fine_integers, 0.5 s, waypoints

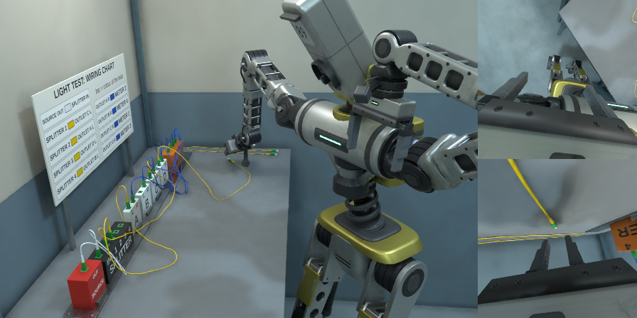R -19 -734 47, -2 -82 -57, 100 -3 0, 30. L 159 176 387, 8 -5 -100, -1 -100 5, 110. Base. Camera 792 742 726, -46 -80 -39, -86 51 -3
-1889,-73443,4715,16678,16279,-8705,3032,15852,17601,38687,30881,-78,1282,11000,0,0,0

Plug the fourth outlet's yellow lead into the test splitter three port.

-1853,-73465,1770,16745,17248,-7713,2232,15848,17603,38686,30881,-78,1284,11000,3,-1,3
